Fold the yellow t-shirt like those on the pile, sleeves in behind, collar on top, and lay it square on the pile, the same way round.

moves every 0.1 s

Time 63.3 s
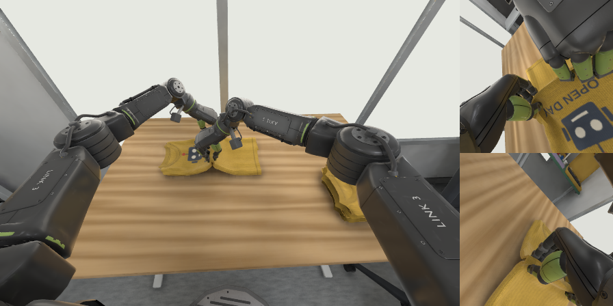C545 R480616354500599510400501494003t514529624i521547625m503548626r487548622l472549609e559560302 L479615389500599514400501494001t517450622i521431624m503438626r487439622l472436609e426565315 E508545

R501487499 L500486499
R501489498 L500489499
R501492498 L501492498
R501495498 L501495498
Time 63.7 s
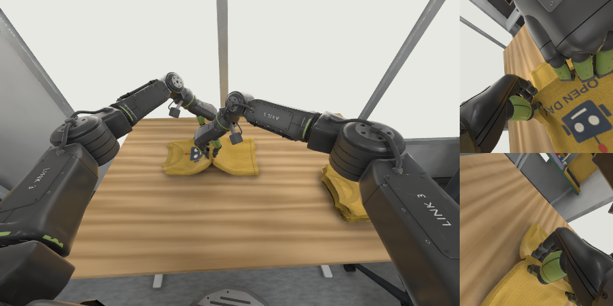C545 R480612354500599510400501494003t514529624i521547625m503548626r487548622l472549609e559557302 L479612389500599514400501494001t517450622i521431624m503438626r487439622l472436609e426563315 E508545

R501497499
hold
hold
L501498498
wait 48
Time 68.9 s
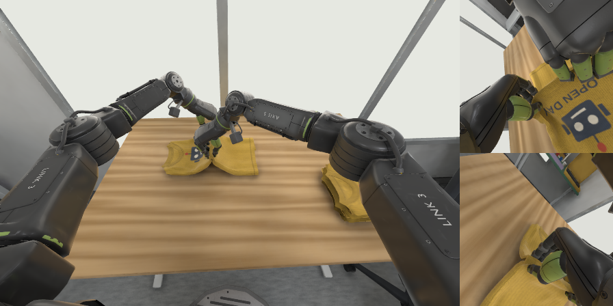C545 R481612354500599510400501494003t514529624i521548625m503548626r487548622l472549609e559557302 L479611389500599514400501494001t517450622i521431624m503438626r487439622l472436609e426563315 E508545

R501496498 L501497499
R501494498 L501494499
R501490498 L501490498e501491501
R501487498501500500500 L501486498501500500500e499491500
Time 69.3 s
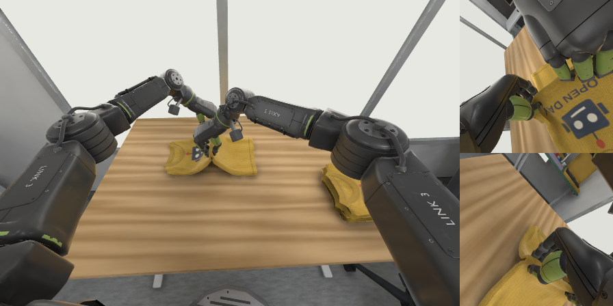C545 R480609354500599511400501494003t514529624i521548625m503548626r487548622l472549609e559556302 L479609388500599514400501494001t517450622i521431624m503438626r487439622l472436609e426561315 E508545

R501483498 L500482498
R501480498501500500500 L500480498501500501500
R501478498 L501478498
R501478498501500500500 L502478497501500500500
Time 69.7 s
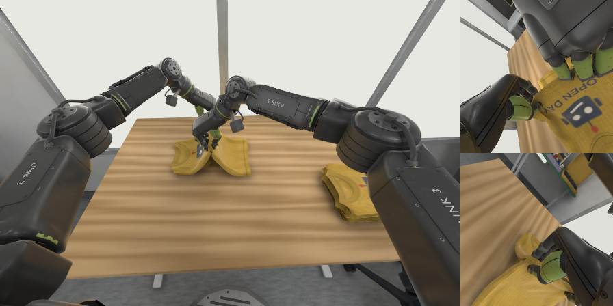C545 R481601354500599512400501494003t514529624i521548625m503548626r487548622l472549609e560551302 L479600388499599515400500494001t517450622i521431624m503438626r487439622l472436609e425557315 E508545

R501478497 L502478497501500500500
R501478497501500501500 L501478497
R502477497 L501477497501500500500
R502478496501500500500 L501478497
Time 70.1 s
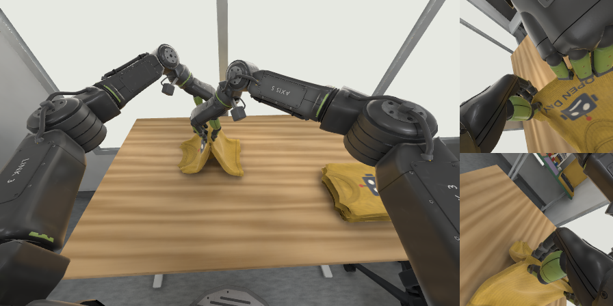C545 R481592353499599513400500494003t514529624i521548625m503548626r487548622l472549609e561546301 L479591387500599517400500495000t517450622i521431624m503438626r487439622l472436609e424553314 E508545

R501478496501500500500 L501478497501500501500
R501479496501500500500 L502479496502500501500e500487499
R502479496 L502479495
R502479494502500500500 L501478494501499500500
